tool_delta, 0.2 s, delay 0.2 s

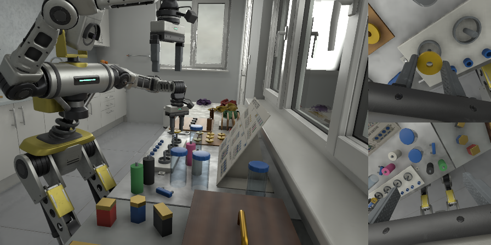R -47 20 748, 0 100 0, -49 0 -87, 110. L -26 331 1192, 0 100 0, -81 0 -59, 41. Base. Camera 420, 1 24 97, 100 -3 0

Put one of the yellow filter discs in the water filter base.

R500500500 L499500531499499500490 B500500500
